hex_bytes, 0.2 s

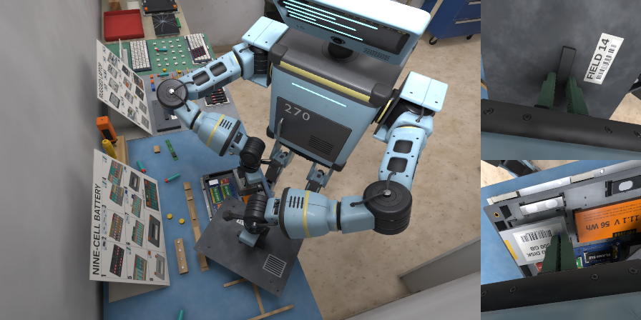R 72 908 551, 0 100 0, 29 0 -96, 3. L 77 879 320, 0 100 -1, 47 1 88, 18. Base. Camera 988, 4 81 59, 100 -5 0

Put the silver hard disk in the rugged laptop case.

802807806800800800FFF800800800800800800FFF800800800
